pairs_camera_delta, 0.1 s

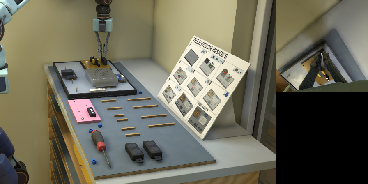R -180 -191 2116, -5 94 35, 100 5 -1, 8. Base. Camera 644, 4 -94 -35

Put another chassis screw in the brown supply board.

position x=+1 y=+5 z=+2 rotation rx=-0.3 ry=-0.4 rz=+0.2 grip=-2 | base forward=+0 left=+0 turn_left=+0.0
